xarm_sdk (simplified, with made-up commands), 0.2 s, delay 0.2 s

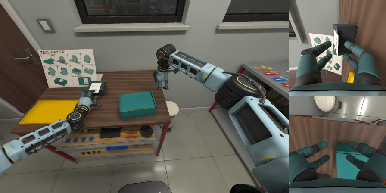R 622 -149 871, 14 1 -99, -99 -7 -14, 40, tips 19 -28 112, 19 28 113, -19 28 112, -19 -28 112. L 639 284 822, 98 -2 -17, -17 0 -98, 30, tips 19 24 131, 19 -23 131, -19 -23 131, -19 23 131. Base. Head -6 46. Camera 135 -7 1292, 69 -7 -72, -10 -100 0
right.set_servo_cartesian([621.9, -148.5, 871.2, -171.7, -0.2, -85.9])
right.set_gripper_position(305)
right.move_thumb(18.6, -28.0, 112.4)
right.move_index(18.6, 28.2, 112.5)
right.move_middle(-18.6, 28.2, 112.4)
right.move_ring(-18.6, -27.7, 112.3)
left.set_servo_cartesian([639.1, 284.2, 822.3, -100.0, 0.0, -91.3])
left.set_gripper_position(230)
left.move_thumb(18.5, 23.5, 131.5)
left.move_index(18.6, -22.9, 131.1)
left.move_middle(-18.6, -22.9, 131.1)
left.move_ring(-18.6, 22.8, 131.1)
base.move(0.0, 0.0, 0.0)
head.move(-5.7, 45.8)

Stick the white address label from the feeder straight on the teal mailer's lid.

right.set_servo_cartesian([621.6, -148.6, 871.4, -171.7, -0.1, -85.9])
right.set_gripper_position(308)
right.move_thumb(18.6, -28.2, 112.5)
right.move_index(18.6, 28.3, 112.4)
right.move_middle(-18.6, 28.3, 112.3)
right.move_ring(-18.6, -28.4, 112.7)
left.set_servo_cartesian([663.4, 283.8, 818.9, -100.1, 0.0, -91.3])
left.set_gripper_position(227)
left.move_index(18.6, -23.2, 131.6)
left.move_middle(-18.6, -23.3, 131.4)
left.move_ring(-18.6, 23.1, 131.6)
head.move(-5.6, 45.8)
